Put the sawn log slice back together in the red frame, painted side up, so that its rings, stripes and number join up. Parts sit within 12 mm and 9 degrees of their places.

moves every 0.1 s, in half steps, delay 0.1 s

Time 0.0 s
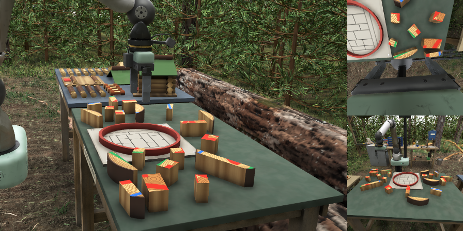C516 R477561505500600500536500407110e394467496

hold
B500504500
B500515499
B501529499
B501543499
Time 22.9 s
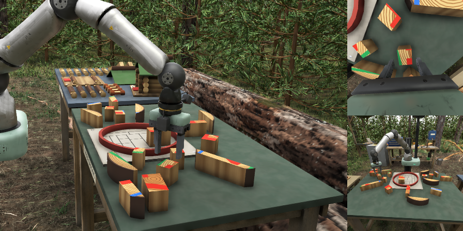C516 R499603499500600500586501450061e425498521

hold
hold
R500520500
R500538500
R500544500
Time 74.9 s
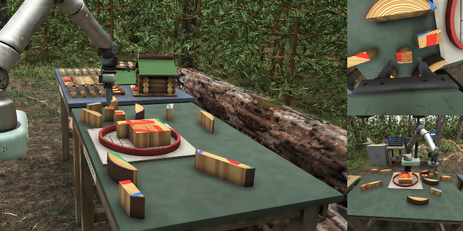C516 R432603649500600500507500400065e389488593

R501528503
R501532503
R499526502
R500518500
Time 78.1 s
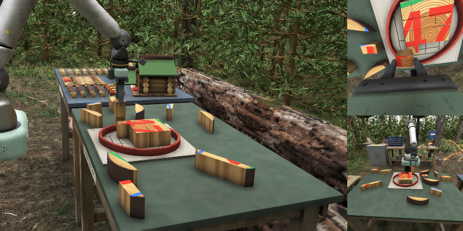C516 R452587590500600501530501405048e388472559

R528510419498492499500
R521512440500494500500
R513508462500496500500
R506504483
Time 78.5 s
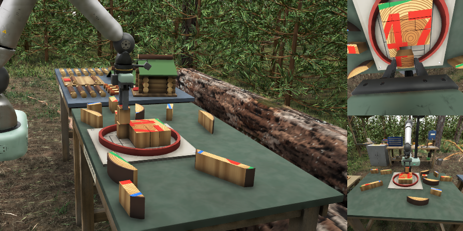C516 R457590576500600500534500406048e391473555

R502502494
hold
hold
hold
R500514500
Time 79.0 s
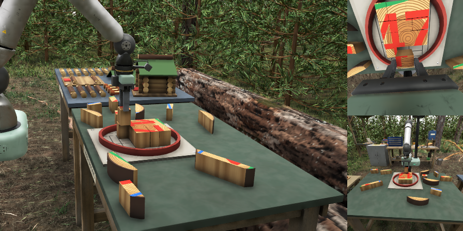C516 R457590575500600500534500406048e391473555

R501530498500498500500
R502544501
R502550505
R504548508
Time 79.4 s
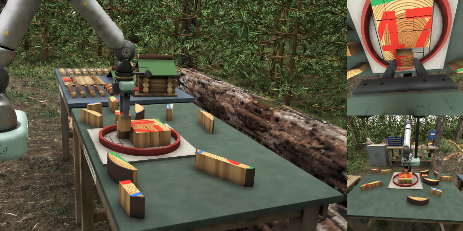C516 R458599576500600500535500406048e397476558

R504540508
R502528505
R503520503
R501512503
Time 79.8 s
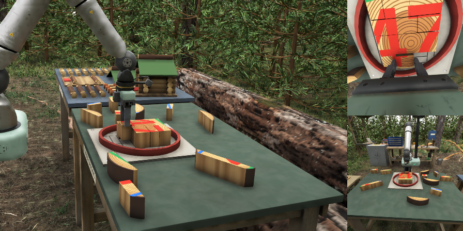C516 R458606577500600500535500406048e401479560

R500506500
hold
R500500500
hold
hold
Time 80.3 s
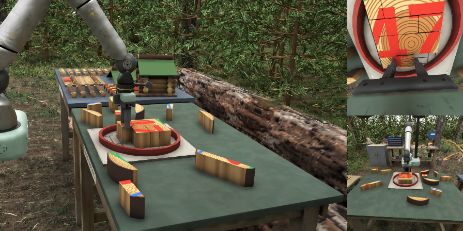C516 R459606577500600500535500406048e402479560

R500500500500500500510
hold
hold
hold
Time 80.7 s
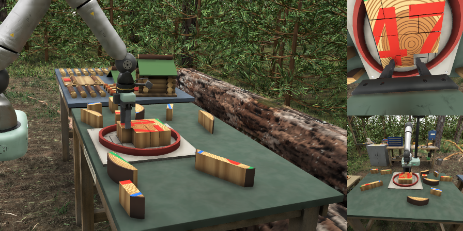C516 R459606577500600500535500406058e402479560

R500498500
R501482498
R500468494500504500500
R502474471500516500500
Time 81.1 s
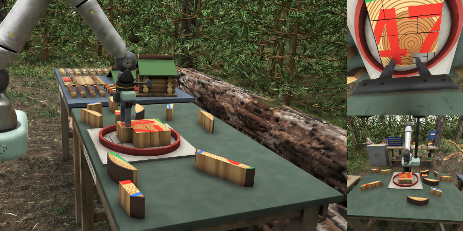C516 R459603576500600500534500406058e400478559

R503488442500528500497
R505494413500542500500
R506498392500556500500
R507500382500560500500
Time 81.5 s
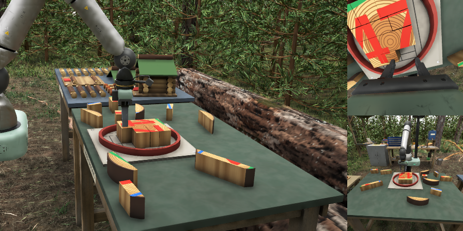C516 R460601559500600500504500400055e398476553

R508500380500560500500
R505500381500560500500
R505502381499560502500
R507500382499558502500
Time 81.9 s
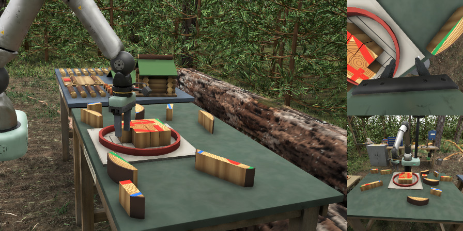C516 R461601532500600500459500409055e401476546

R507502382498558499500
R506504386498558499500e528516476
R505508394500552500500e532520475
R505508419500540500500
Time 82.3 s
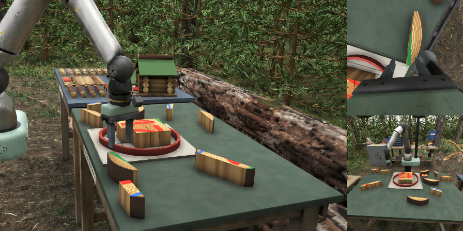C516 R463602508500600501425500434055e407480540

R504506446498526499500
R502504475498512499500
hold
hold
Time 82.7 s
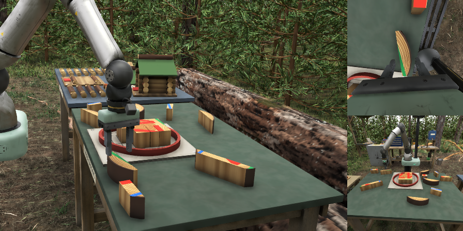C516 R463603500500600500417500444055e410482538

R499498502500500500500
hold
R500500500
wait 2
R498514499500498500500
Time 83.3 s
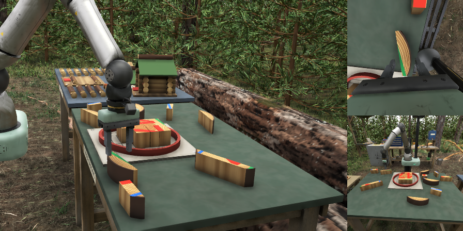C516 R463603500500600500417500444055e409481538

R498528499
R498530499
R497526501
R500518500
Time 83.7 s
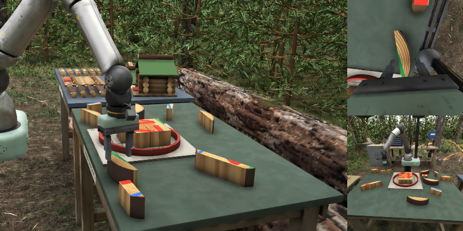C516 R462608500500600500417500444055e413484537

R500510500
R500504500
hold
hold
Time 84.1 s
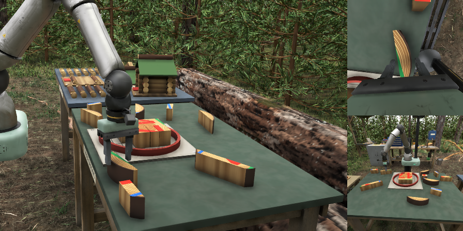C516 R462610500500600500417500444055e413485536

R500500500500500500476
hold
hold
hold
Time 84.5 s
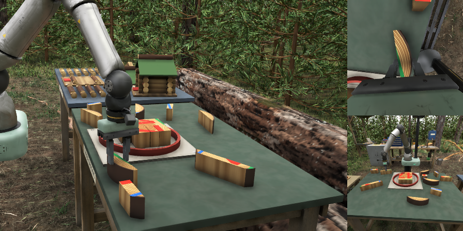C516 R463610500500600500417500444038e413485536

hold
R500500500500500500490
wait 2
R500476500500498500500
R502448505500494500500
R508428520500482500500
R517422538500466500500
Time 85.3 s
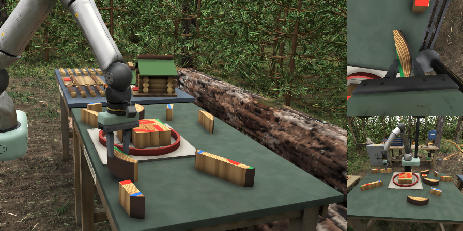C516 R463601502500600500421500438038e408480538

R524426553500450500500
R526436564500440500500
R529460569500436500500
R529484569500436500500
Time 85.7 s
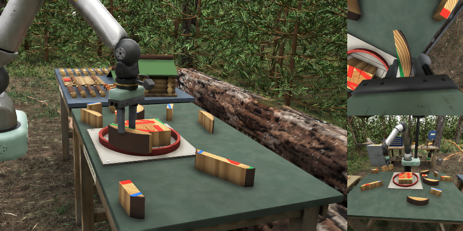C516 R469587515500600500454500411038e400476541

R531496568502438501500
R529500567502438501500
R529500567500436500500
R529500567500436500500
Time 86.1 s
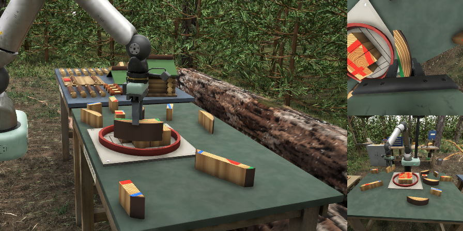C516 R475587530500600500501500400038e402477544

R529498567500438500500
R528498567501438498500
R528500567501438498500
R529500567500438500500
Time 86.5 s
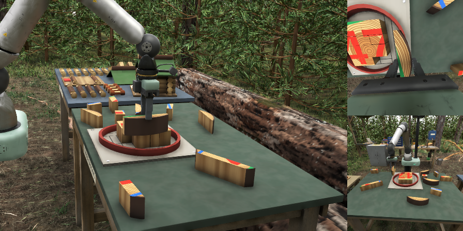C516 R482587545500600500547500412038e406479546

R529500567500438500500
R529500567500438500500
R529498567500436500500
R529500567502436501500
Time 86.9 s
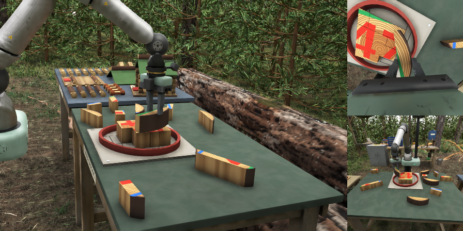C516 R488587560500600500583500444038e411483549

R528500567502438501500
R529500567501438498500
R529500569501438498500
R528500567500438500500
